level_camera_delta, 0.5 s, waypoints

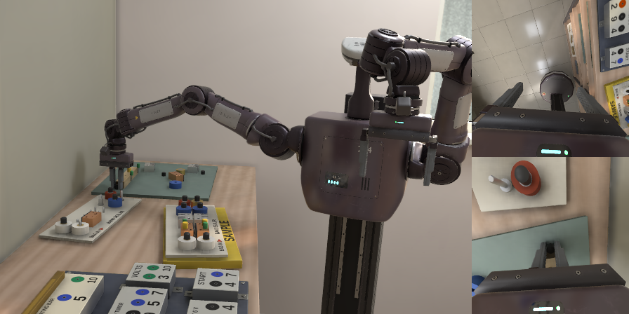R -403 533 1806, 1 100 0, -99 1 16, 16. L 322 242 986, 0 100 0, -93 0 37, 110. Base. Camera 560, 1 22 98, 100 -5 0

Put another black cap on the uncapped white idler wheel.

R501452494500500500497 L500500500 B500500500
